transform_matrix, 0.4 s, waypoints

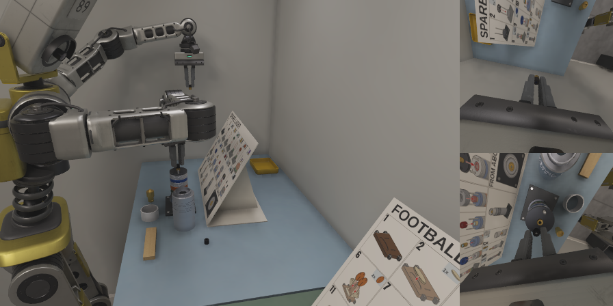R 394 19 1014, 0 0 -100, -97 -25 0, 18. L 549 262 1233, 0 0 -100, -94 33 0, 10. Base. Camera 87 -863 1397, 47 81 -35, 87 -50 1
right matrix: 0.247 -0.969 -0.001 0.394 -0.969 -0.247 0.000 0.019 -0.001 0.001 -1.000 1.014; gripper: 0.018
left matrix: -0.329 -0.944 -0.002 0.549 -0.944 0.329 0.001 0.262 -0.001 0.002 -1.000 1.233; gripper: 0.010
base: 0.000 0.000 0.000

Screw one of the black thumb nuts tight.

right matrix: 0.266 -0.964 -0.001 0.394 -0.964 -0.266 0.001 0.018 -0.001 0.001 -1.000 1.020; gripper: 0.023
left gripper: 0.000
